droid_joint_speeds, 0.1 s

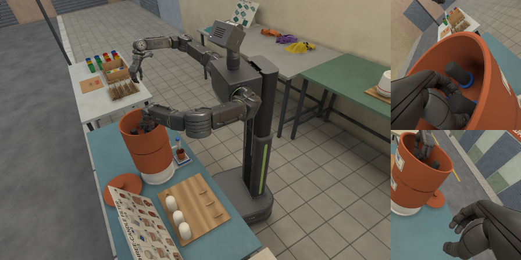R joints 123 72 -110 90 117 -69 -29, 520 -360 1185, 0 0 -100, 71 71 0, 22, tips 13 22 105, 20 57 105, 5 56 105, -8 34 56, -18 33 50. L joints 112 32 -115 101 107 -39 -1, 520 21 1086, 0 2 -100, -45 89 2, 29, tips 14 -19 104, 20 -60 105, 5 -61 105, -8 -34 53, -18 -33 48. Torso joints 782. Base. Camera 456 964 1858, -13 -74 -66, -96 27 -11

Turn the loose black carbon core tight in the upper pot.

[0.00, 0.00, 0.00, 0.00, 0.00, 0.00, 0.00, 0.72, 0.000, 0.000, 0.000, 0.000, 0.000, 0.000, 0.000, 0.000, 0.000, 0.000, 0.000, 0.000, 0.000, 0.000, 0.000, -0.62, -0.41, 0.77, -1.10, 0.80, -1.55, -2.61, 0.83, 0.000, 0.000, 0.000, 0.000, 0.000, 0.000, 0.000, 0.000, 0.000, 0.000, 0.001, -0.010, -0.002, 0.000, -0.010, 0.000, 0.000, 0.000, 0.00]
